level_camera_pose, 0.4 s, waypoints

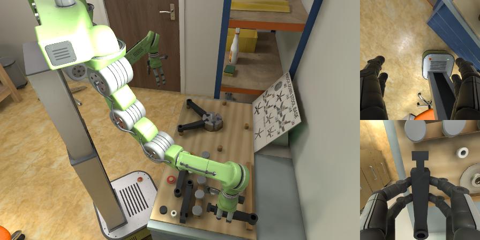R 155 883 400, 0 100 0, 31 0 95, 24, tips 18 -19 146, 18 21 146, -18 20 146, -18 -19 146. L -168 827 1246, 0 100 0, 48 0 -88, 126, tips 18 74 147, 18 -74 147, -18 -74 147, -18 74 147. Base. Camera 991, -1 70 72, 100 2 0
R539721350500600500531500595024t500500500i500500500m500500500r500500500 L458707562500600500548500412126t500500500i500500500m500500500r500500500 B500500500

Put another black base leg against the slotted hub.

R539721349500600500531500595009t500533482i500455472m500458473r500543472 L458707561500600500548500412126 B505507500
